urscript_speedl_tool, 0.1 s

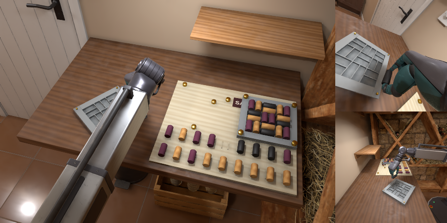R -123 784 755, -1 100 2, -48 -2 87, 21, tips 15 15 122, 15 69 123, 7 33 70, -8 29 65, -17 31 57. Base. Camera 1725, 0 75 66, 100 0 0

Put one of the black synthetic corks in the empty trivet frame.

speedl(in_tool([0.080, 0.135, 0.029, 0.12, 0.06, -0.40]), a=5)
rq_move(241)
set_thumb([0.000, 0.000, 0.000])
set_index([0.000, 0.000, 0.000])
set_middle([0.000, 0.000, 0.000])
set_ring([0.000, 0.000, 0.000])
set_little([0.000, 0.000, 0.000])
set_base([0.000, 0.000, 0.00])
